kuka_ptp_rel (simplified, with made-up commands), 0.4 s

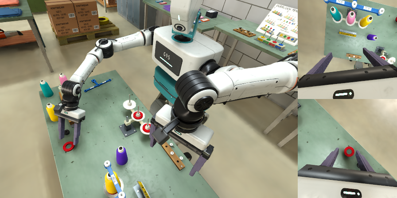R joints 86 9 -98 51 -91 55 6, 679 -10 795, 35 27 -90, 62 -79 0, 71. L joints -14 132 20 95 -49 88 -143, 409 390 1048, 0 0 -100, 34 -94 0, 128. Torso joints 275. Base. Camera 610 525 1499, -42 -58 -70, -84 53 6

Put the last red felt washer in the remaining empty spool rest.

R: PTP_REL {A1 -3.20, A2 -2.82, A3 0.86, A4 -7.65, A5 0.90, A6 -2.65, A7 -4.95}
